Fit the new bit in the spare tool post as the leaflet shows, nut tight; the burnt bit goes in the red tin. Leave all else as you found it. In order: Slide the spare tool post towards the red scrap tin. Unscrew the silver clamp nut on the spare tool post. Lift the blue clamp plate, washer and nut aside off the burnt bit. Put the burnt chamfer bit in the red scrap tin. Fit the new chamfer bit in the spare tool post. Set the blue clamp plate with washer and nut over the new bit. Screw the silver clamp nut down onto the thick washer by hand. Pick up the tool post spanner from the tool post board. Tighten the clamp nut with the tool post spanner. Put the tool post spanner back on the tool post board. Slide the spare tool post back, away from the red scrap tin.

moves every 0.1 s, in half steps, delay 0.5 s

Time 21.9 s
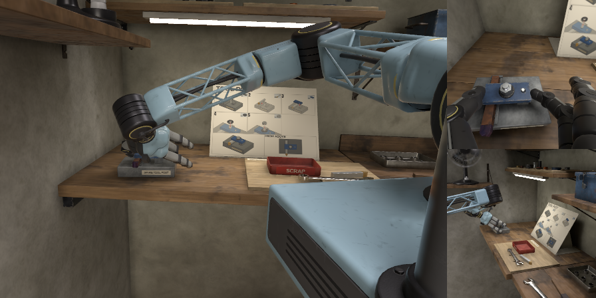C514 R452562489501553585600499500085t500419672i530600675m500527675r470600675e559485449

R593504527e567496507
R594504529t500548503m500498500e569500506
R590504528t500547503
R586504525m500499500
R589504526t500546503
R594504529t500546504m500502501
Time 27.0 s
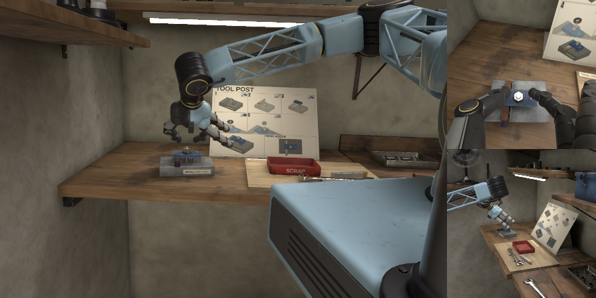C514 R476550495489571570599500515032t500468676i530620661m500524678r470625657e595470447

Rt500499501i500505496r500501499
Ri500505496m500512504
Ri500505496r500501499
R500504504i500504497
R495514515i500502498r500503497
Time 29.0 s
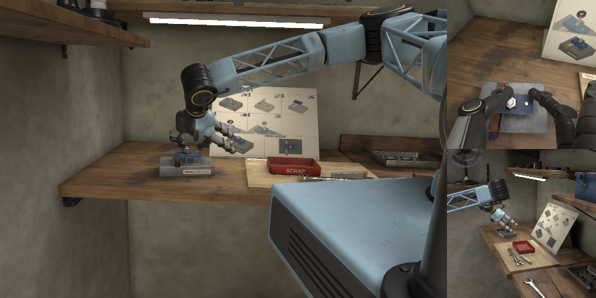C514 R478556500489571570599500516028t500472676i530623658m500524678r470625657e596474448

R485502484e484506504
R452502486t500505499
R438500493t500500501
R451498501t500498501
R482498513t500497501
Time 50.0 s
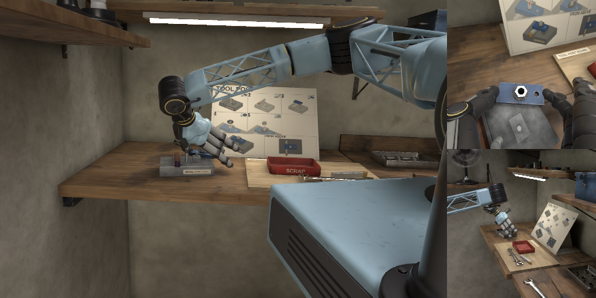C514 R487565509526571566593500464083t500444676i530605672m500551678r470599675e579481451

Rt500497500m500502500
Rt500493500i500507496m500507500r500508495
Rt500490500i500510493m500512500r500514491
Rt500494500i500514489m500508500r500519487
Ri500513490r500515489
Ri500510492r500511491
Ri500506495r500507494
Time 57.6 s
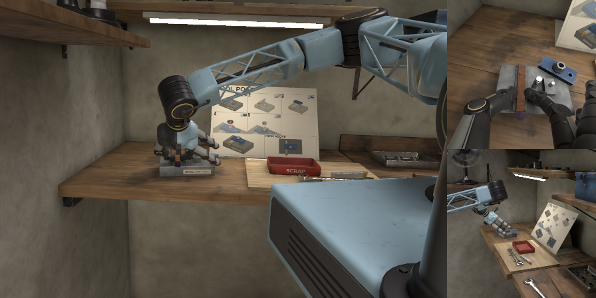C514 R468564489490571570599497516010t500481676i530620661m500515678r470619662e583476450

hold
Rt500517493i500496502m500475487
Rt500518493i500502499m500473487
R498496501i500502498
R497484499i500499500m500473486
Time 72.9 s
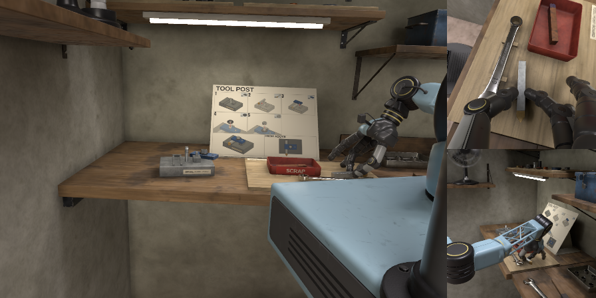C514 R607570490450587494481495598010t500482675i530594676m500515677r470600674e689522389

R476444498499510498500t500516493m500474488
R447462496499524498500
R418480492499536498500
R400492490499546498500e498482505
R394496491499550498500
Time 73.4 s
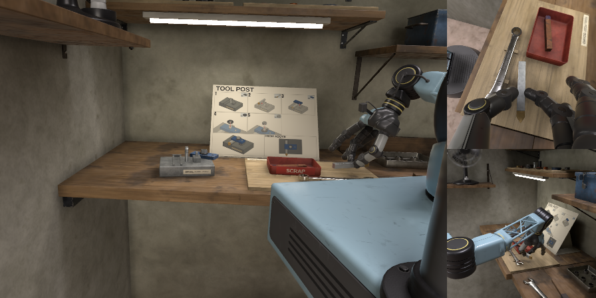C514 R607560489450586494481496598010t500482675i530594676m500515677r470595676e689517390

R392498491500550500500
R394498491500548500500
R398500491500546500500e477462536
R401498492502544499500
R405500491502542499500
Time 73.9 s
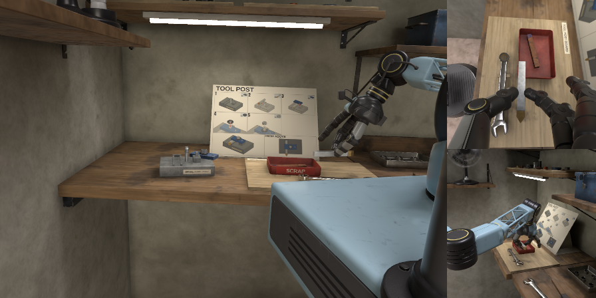C514 R589553488453588507510497600010t500482675i530594676m500515678r470595676e689510391

R405498491502542499500e452456559
R405498493500542500500e442484569
R404500493500544500500e429488578
R402498494502544499500e418478582
R399500493502546499500e400470587
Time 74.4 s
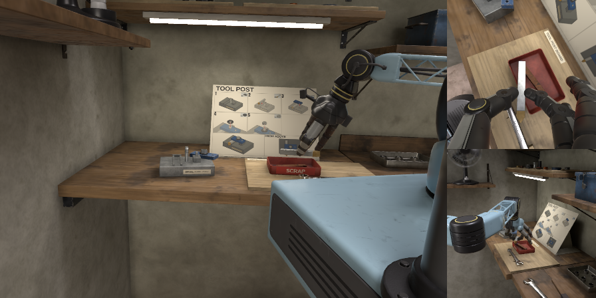C514 R563553487461589525549497587010t500482675i530594676m500515678r470595676e684499400

R397498492500546500500e391468586
R399498493499544498500e382470583
R401498492501542497500e375474577
R400500488502538499500e368480569
R396500485504534499500e371484561
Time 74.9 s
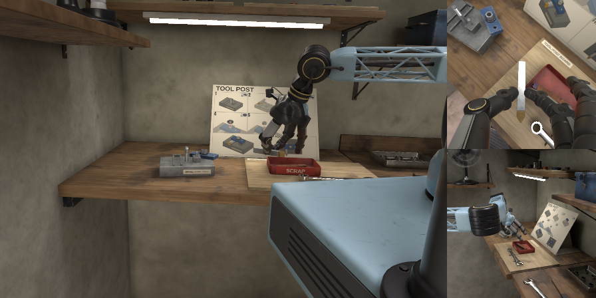C514 R538553486475589538579496561010t500482675i530594676m500515678r470595676e667491418

R397500481504526499500e374490551
R399502476502518499500e379494541
R402502473502510499500e392498532
R405502467e398502525
R406502465e403502519
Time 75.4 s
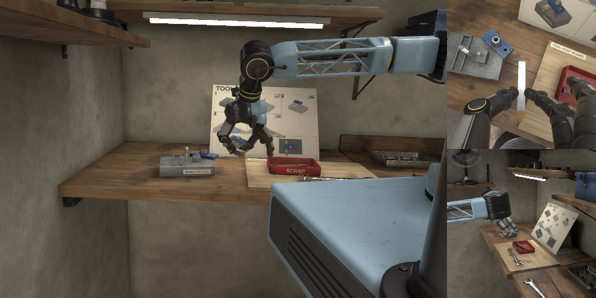C514 R512553483491589545596496527010t500482675i530594676m500515678r470595676e636484439

R410502470e409502515
R422504486e421506511
R441508509
R464510535
R480510550
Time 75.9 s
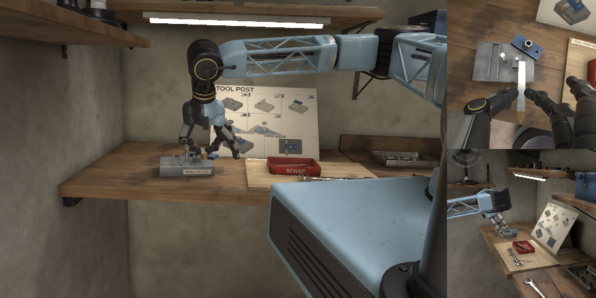C514 R486554476498588547599495515010t500482675i530594676m500515678r470595676e605483449

R488512558
R489512557e493518503
R494506536
R499500513
hold
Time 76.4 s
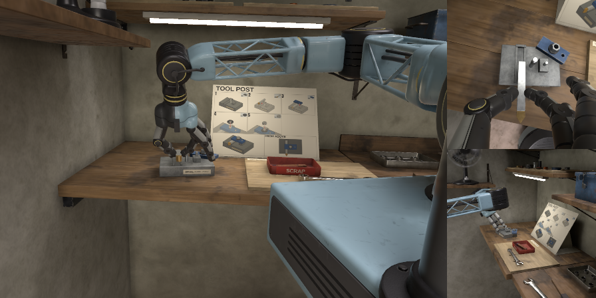C514 R470556478498588547599494515010t500482675i530594676m500515678r470595676e587485451

hold
R499506503503500490500
R497512503505502479500
R493514503505500479500
R495510504503500486500
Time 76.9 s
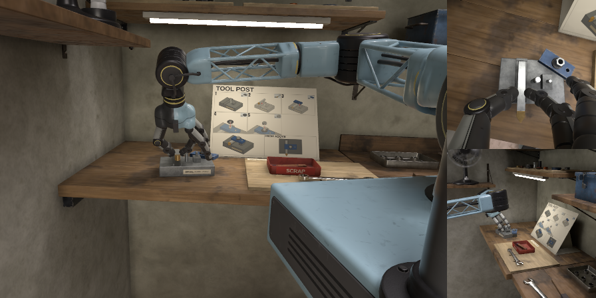C514 R468559487498588547599495516010t500482675i530594676m500515678r470595676e585488452

R499506503
R496504500
R499504498499500509500
R504502500500502517500
R507506502504500516500
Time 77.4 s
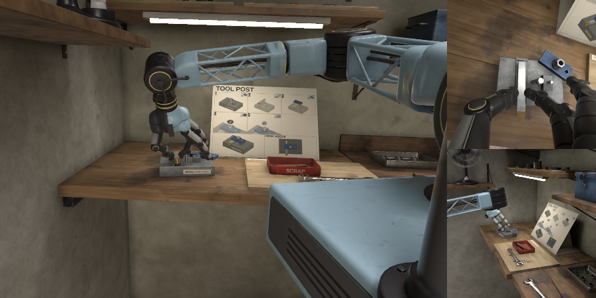C514 R467561488508587549597483515010t500482675i530594676m500515678r470595676e577486452

R503506503507500508500
R500504504508500504500
R499504509
R499504509
hold
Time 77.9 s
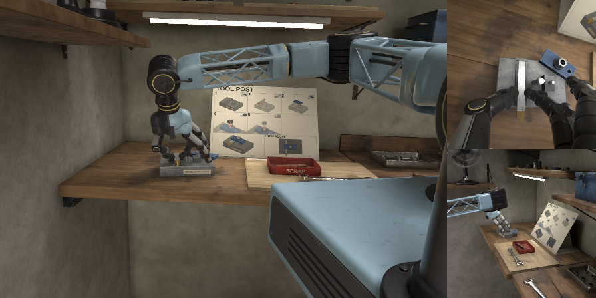C514 R467563489503587549598488514010t500482675i530594676m500515678r470595676e578487452

hold
R500502504
R498500505
R498500505500500500500
hold
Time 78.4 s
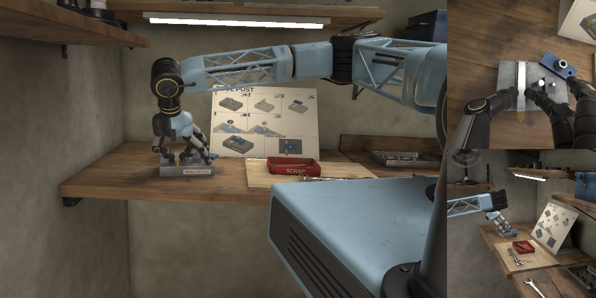C514 R467563490501585553599490514010t500482675i530594676m500515677r470595676e581487452

hold
R500500500
hold
hold
hold
R500498500
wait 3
R500500500t500512495m500482492
Rt500503499m500494498
Rt500499500m500501500
hold
Rt500499500
Rm500500499
Rt500496500i500504498m500503500r500504498
Rt500495500i500513494m500506500r500514493
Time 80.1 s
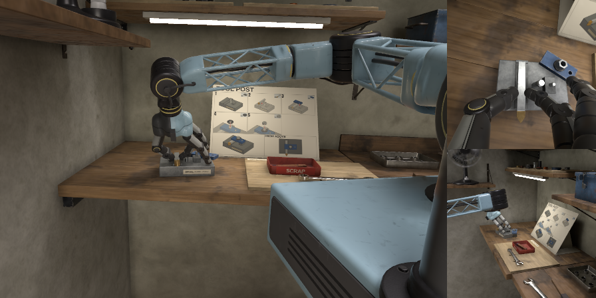C514 R467563489501585553599490514010t500482675i530594676m500516678r470595676e580487452

Ri500520489r500520489
Rt500497500m500503500r500519488
R502496499i500515490r500514490
R502484499505500502500i500511492r500510492
R504470494511498507500t500497500i500509493m500502500r500507494
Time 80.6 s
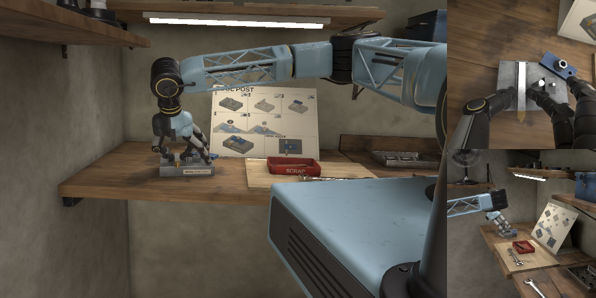C514 R467563490501585553599490514015t500480675i530595676m500518678r470595676e581487452

R510466486519496512500t500494500m500506500
R516472479525496516500t500491500i500503497m500509500
R518480485525496514500t500489500m500511500r500501499e542494497
R516484498519496512500t500488500m500511500
R518490519511498507500t500487500m500511500
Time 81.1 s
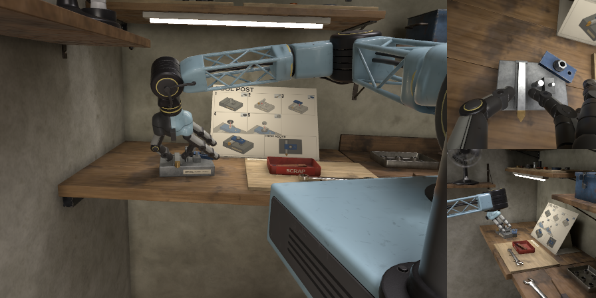C514 R467562489501584554599490514024t500475675i530619662m500523678r470620661e581486452

R521494533t500487500m500511500
R521496539500506500500t500488500m500512500
R523498538498514501500t500488500m500512500
R527500537498524501500t500488500m500512500
R529502538499532498500t500487500m500512500e480508503
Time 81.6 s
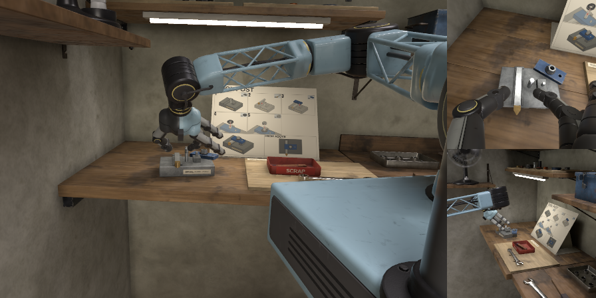C514 R470555487489572568599499516048t500464676i530624657m500535678r470624657e590483451

R529502538499536498500t500488500m500511500e470514505
R527502537499538498500
R529502536502538499500
R528504534504536499500
R524512530503528497500
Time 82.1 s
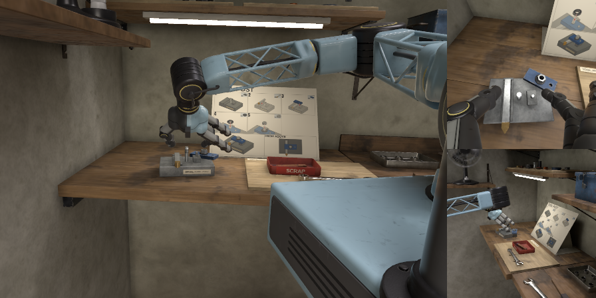C514 R476554496495572570600500507082t500447676i530625657m500552678r470624657e593482451

R517518522501522497500
R509526512502512499500
R504526505t500499500
R503518501
hold
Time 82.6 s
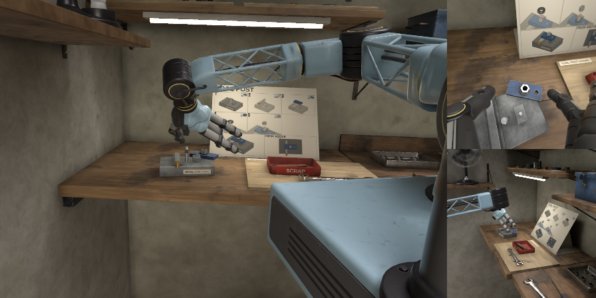C514 R484555506518572568597500475104t500435676i530625657m500563678r470624657e586485452

hold
hold
R500510500500504500500
R497522499500506500500
R497528499e493524503
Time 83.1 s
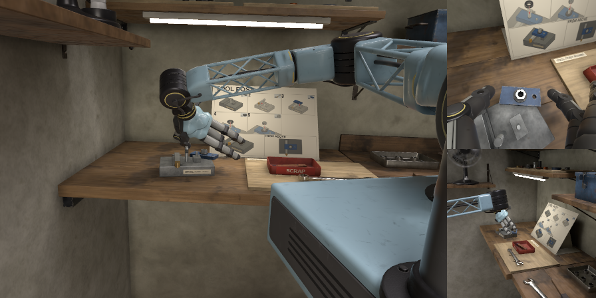C514 R487560509525571566594499465104t500435676i530625657m500563678r470624657e582488452

R500524500
hold
R498502501
hold
Rt500504500m500497500
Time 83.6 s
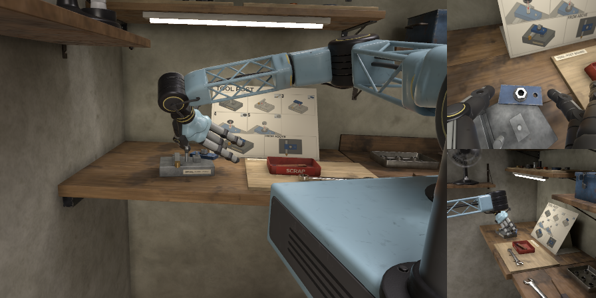C514 R487563509527571566593499463105t500435676i530625657m500563678r470624657e581490452

R502500499t500507500m500493500
Rt500511500m500490500
Rt500510500m500489500
Rm500489500
Rt500498500i500500501m500495500
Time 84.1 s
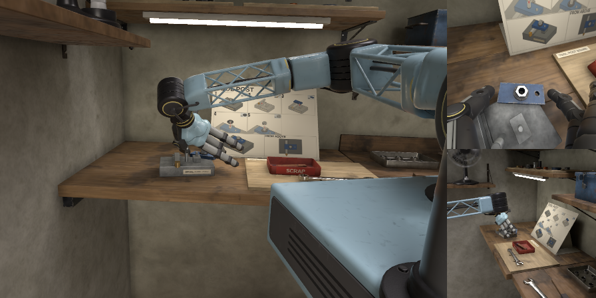C514 R486566509527571566593499463105t500435676i530625657m500563678r470624657e580492453

Rt500508500i500495505m500480498r500495505
Rt500518499i500493506m500467494r500493506
Rt500523498i500491508m500463492r500493506
Rt500528497i500492506m500460491r500492506
Ri500492506r500492506
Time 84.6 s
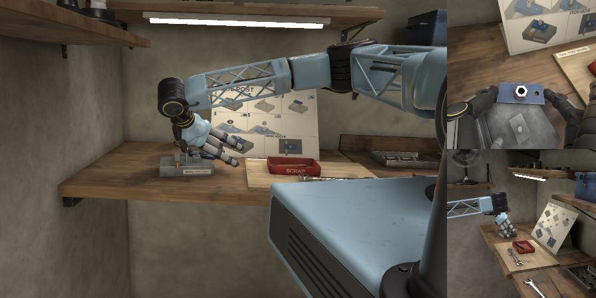C514 R487566509527571566593499463086t500443676i530625657m500553678r470624657e581492453

Ri500492506r500492506
Ri500492505r500492505
R500488500r500493505
R500468500
R500450500t500527496i500495503r500496502
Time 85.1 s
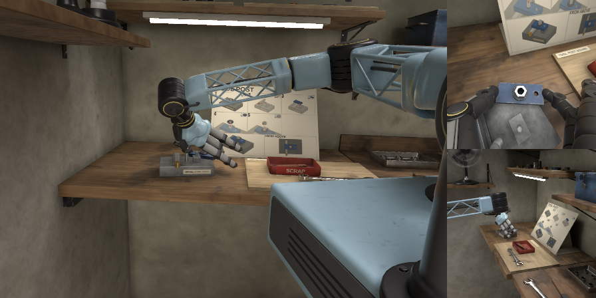C514 R487566509527571566593500463083t500444676i530615665m500550678r470615665e581492453

R499444498i500494503r500502499
R496452495498498501500r500502498
R495458491498492501500r500499500
R490470485498484501500t500526497i500496501r500498501e518486497
R485484476498476501500i500496502r500495503e527494498
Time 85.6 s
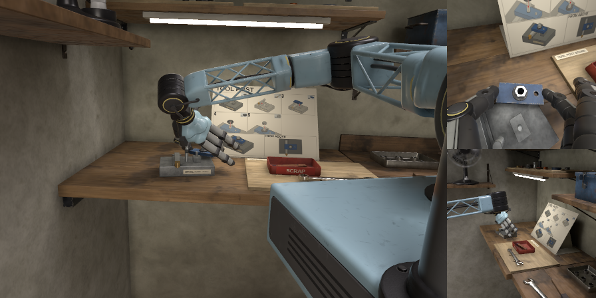C514 R487562509527571566593499463083t500444676i530605671m500550678r470606672e581491452

R479496472498468501500
R477498468498466501500
R477498468500466500500
R477500468501464502500
R477500468503464501500
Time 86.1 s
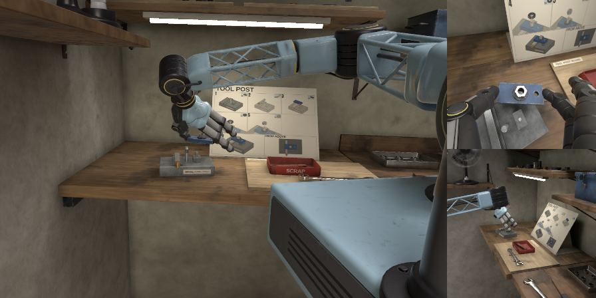C514 R485552507521572567596499470083t500444676i530597675m500550678r470604672e583484451

R479498467503466501500e537504497
R482498475503472501500e529506498
R491500488
hold
hold
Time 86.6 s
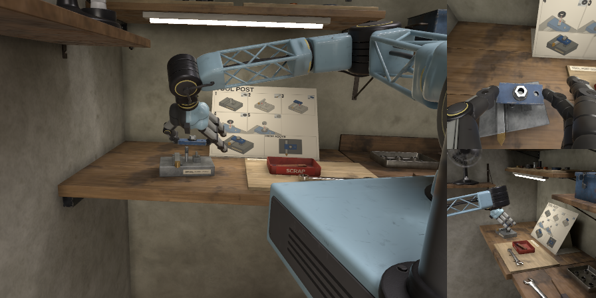C514 R478552499500572570600499501083t500444676i530595676m500550678r470600674e591482451

hold
hold
hold
hold
hold
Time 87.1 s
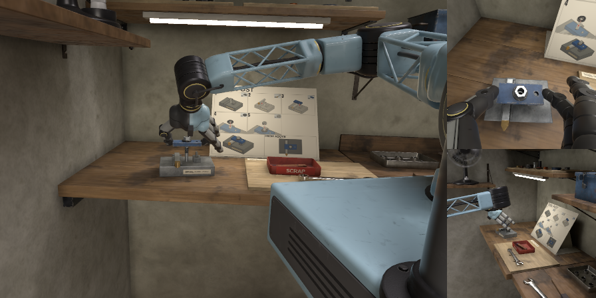C514 R475552495489570570599499517083t500444676i530595676m500550678r470600674e596482450

R500500500
R500502500
R500506500
R500506500
R500506500
R500504500
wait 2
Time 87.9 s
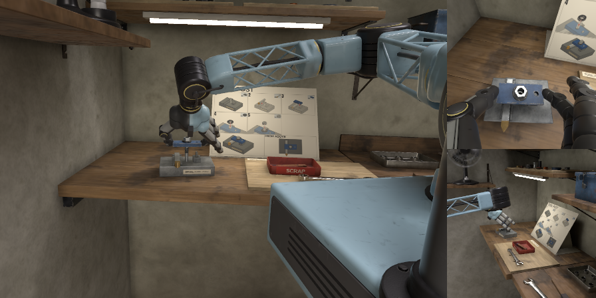C514 R475553495489571570599500516083t500444676i530595676m500550678r470600674e596483450

hold
R499504498
R499512498
R499514498
R501512497
R501510497
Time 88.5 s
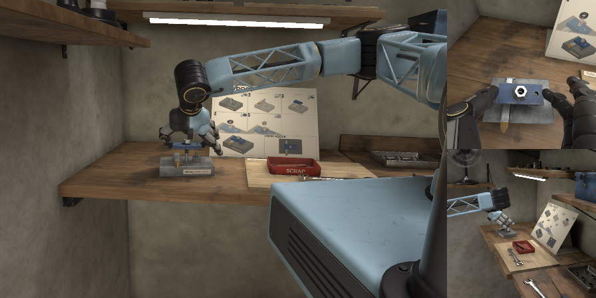C514 R475554495489570570599500516083t500444676i530595676m500550678r470600674e596484450

R500512500
R500512500
R500514500
R501512497
R502510499
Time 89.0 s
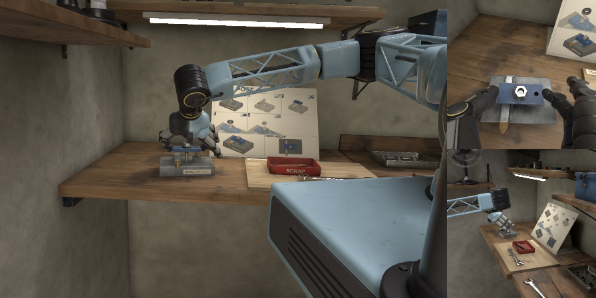C514 R475557495489570570599499516083t500444676i530595676m500550678r470600674e596485451

R500506500
R500502500
hold
hold
R500502500t500513499m500479497
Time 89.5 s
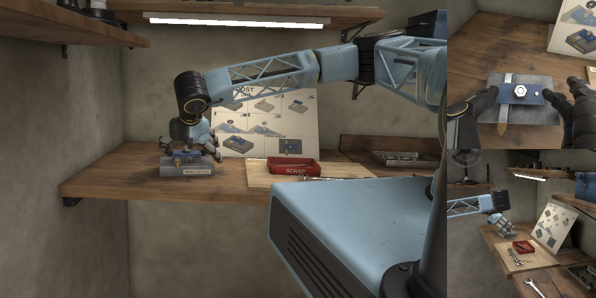C514 R475561495489570570599499516083t500444676i530595676m500550678r470600674e595487451

Rt500501500m500500501
Rt500499500m500501500
hold
Rt500499500
Rt500499500m500499500
R502488499t500496500m500502500
R500470500t500487500i500527483m500498500r500521485e506490498
R500464496t500496501i500526484m500487499
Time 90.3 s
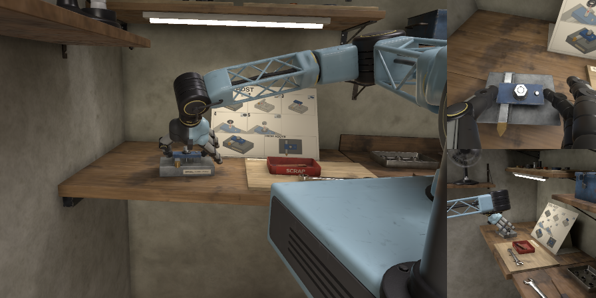C514 R475562495489570570599499516087t500442676i530595676m500553678r470600674e595487451

R502478489t500509501i500514491m500473496r500511492
R502492482t500492499i500509492m500501500r500510492
R502498478t500493499m500506501
R502498478t500495499m500507502
R502498478498500501500t500505499m500496500
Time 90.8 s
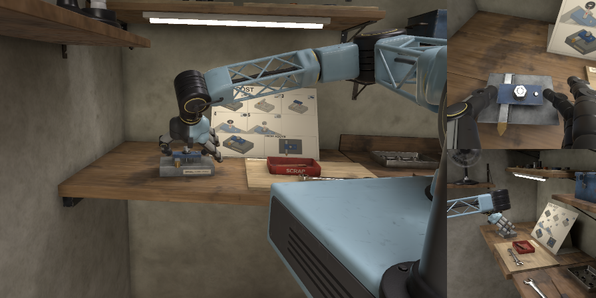C514 R475559495489570570599500516092t500438676i530602674m500553678r470604672e596486451

R500500483t500510500m500491500
R501500491t500511500m500489500
Rt500512500m500488500
Rt500512500m500488500
Rt500511500m500494500
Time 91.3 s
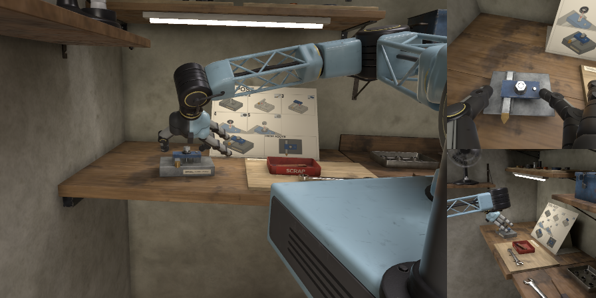C514 R475556491489570570599500516092t500431676i530623658m500546678r470624657e596484450

Rt500511500m500495500
Rt500511500m500496500
Rt500512500
Rt500512500
Rt500512500
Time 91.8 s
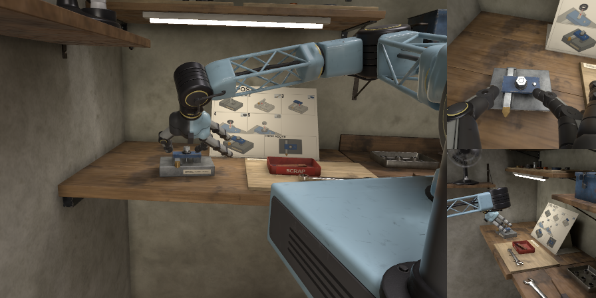C514 R476556488488571570599500517062t500445676i530624657m500530678r470625657e596484450

Rt500512500
Rt500505498i500499501m500492497r500499501
Rt500501500i500501500m500500501r500500499
Rt500503500m500502501
Rt500506499i500499501m500495499r500499501
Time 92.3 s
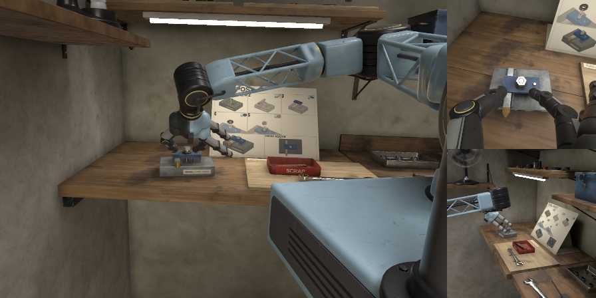C514 R476556488488571569599500516040t500461676i530624657m500524678r470625657e596484450

R502502499t500514496i500495504m500481493r500496504
R512502504t500502500i500502498m500502500r500501500
R533502513t500498501e535504496
R531500520i500505496
R508500521i500505496
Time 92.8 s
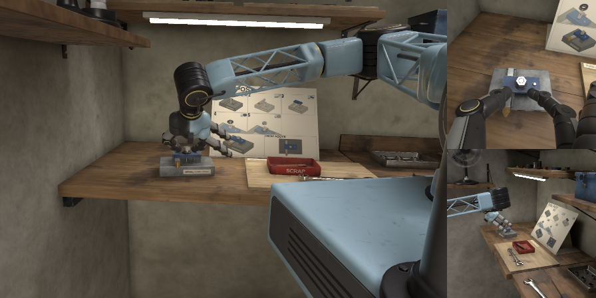C514 R476556488488571569599500516029t500470676i530625657m500522678r470623658e596484450

R485500523i500503497
R479500529i500501499
R489500534t500500501i500501499
R503500537i500502498
R515500535
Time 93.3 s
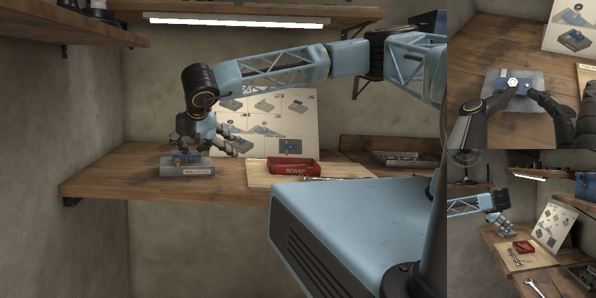C514 R480557491488571569599500517024t500474675i530622659m500522678r470624657e601484450

R520500531t500505499e516506498
R501500521t500507498i500503497e503510501
R469500507t500508498e468508506
R445500495e450506508
R441500484t500501499e445508508
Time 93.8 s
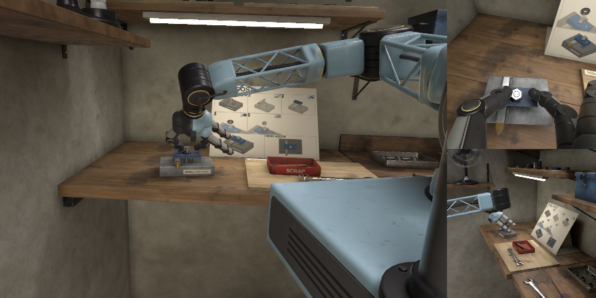C514 R477557497488571569599500517031t500470677i530623659m500524678r470625657e599484450

R465500481t500498500e461502504
R495500481e494498500
R516498479
R521500477
R511500472
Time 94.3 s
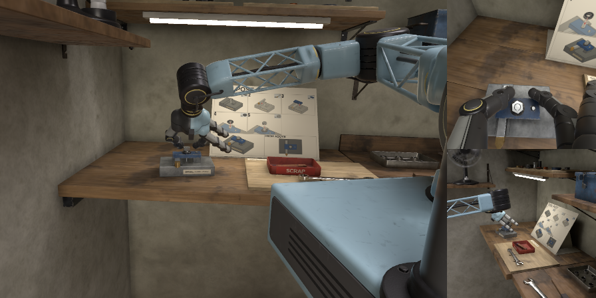C514 R473557501488571569599500517025t500476676i530622659m500524678r470625657e595486451

R499500468m500497499
R488500468
R482500470m500493498
R483500477m500491498
Rm500489497
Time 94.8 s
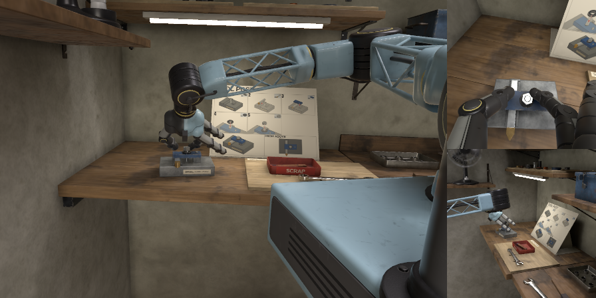C514 R471556496488571570599500516029t500474675i530622659m500526679r470625657e593485451

Rm500486497
Rm500485496
Rm500484496
R508500499m500483495
R535500497m500482495e539502496
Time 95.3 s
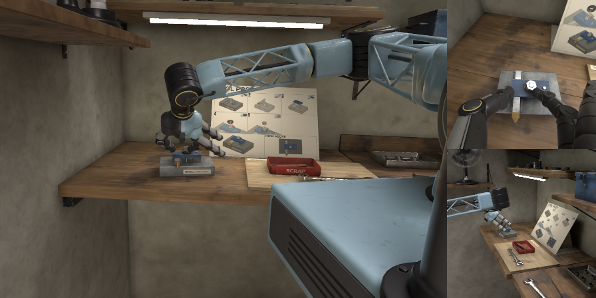C514 R470557489489571570599500516034t500474675i530622659m500532680r470625657e590484451

R555498503m500483495e557502493
R558498512m500496499e561500492
R537500518m500507502
R506502521m500510503
R485500523
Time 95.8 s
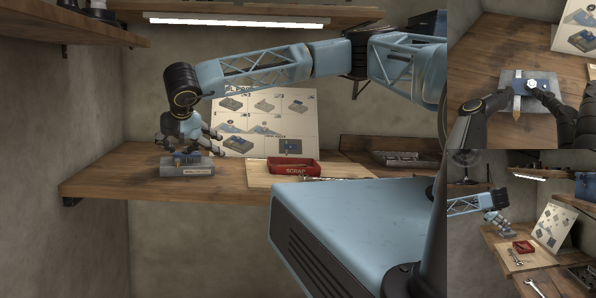C514 R470557489489571570599500516031t500474675i530622659m500528679r470625657e591484451

R481500529
R489500534t500500501
R504502539
R514502537t500503500
R521500533t500505499
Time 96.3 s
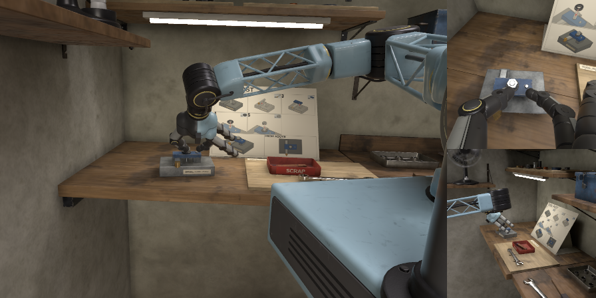C514 R480557491488571569599500517022t500474675i530622659m500520677r470625657e601484450

R501498519t500506499e503508501
R468500506t500507498e472510506
R444502493e448510509
R441500486t500501499
R463498482t500499500
